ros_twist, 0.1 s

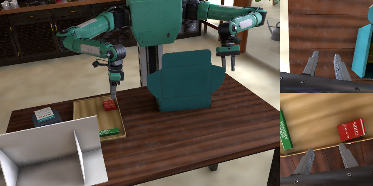R 632 -350 129, 0 -19 -98, -100 2 0, 57. L 590 272 148, 34 -3 -94, -9 -100 0, 35. Base. Camera 1793 -384 749, -87 13 -48, 18 98 -7

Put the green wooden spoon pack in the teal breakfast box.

right_twist: {linear: {x: 0.284, y: -0.036, z: -0.040}, angular: {x: 0.00, y: 0.00, z: 0.00}}
right_gripper: {position: 0.053}
left_twist: {linear: {x: 0.000, y: 0.000, z: 0.000}, angular: {x: 0.00, y: 0.00, z: 0.00}}
left_gripper: {position: 0.035}
cmd_vel: {linear: {x: 0.000, y: 0.000}, angular: {z: 0.00}}
